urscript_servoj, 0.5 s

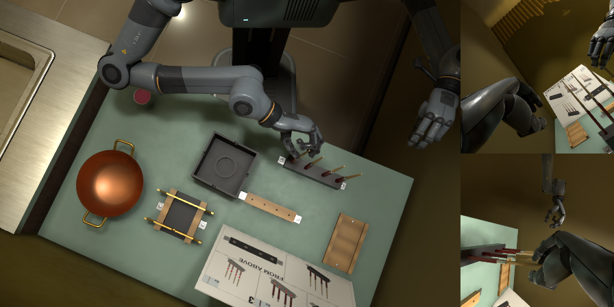R joints 29 45 -59 139 20 -45 -26, 437 74 219, 73 27 -63, -25 96 12, 20, tips 17 29 123, 25 65 125, 6 65 125, -13 40 66. L joints -40 28 26 122 -57 41 97, 405 354 233, 69 -32 -65, -59 27 -76, 20, tips 17 -28 123, 25 -66 125, 6 -65 125, -13 -40 67. Torso joints 704. Base. Camera 594 -114 1159, -16 0 -99, 0 100 0
servoj([0.5096, 0.7859, -1.0281, 2.4267, 0.3456, -0.7864, -0.4620]) # right
rq_move(203) # right
set_thumb([0.017, 0.029, 0.123]) # right
set_index([0.025, 0.065, 0.125]) # right
set_middle([0.006, 0.065, 0.125]) # right
set_ring([-0.013, 0.040, 0.066]) # right
servoj([-0.7050, 0.4817, 0.4612, 2.1232, -0.9869, 0.7203, 1.6913]) # left
rq_move(201) # left
set_thumb([0.017, -0.028, 0.123]) # left
set_index([0.025, -0.066, 0.125]) # left
set_middle([0.006, -0.065, 0.125]) # left
set_ring([-0.013, -0.040, 0.067]) # left
set_torso([0.704])
set_base([0.000, 0.000, 0.0000])

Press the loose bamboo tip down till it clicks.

servoj([0.6429, 0.8093, -0.9543, 2.4978, 0.4879, -0.9088, -0.4165]) # right
rq_move(202) # right
set_thumb([0.016, 0.029, 0.123]) # right
set_middle([0.006, 0.064, 0.124]) # right
rq_move(200) # left
set_thumb([0.016, -0.028, 0.123]) # left
set_ring([-0.013, -0.040, 0.066]) # left
set_base([0.000, 0.000, -0.0002])
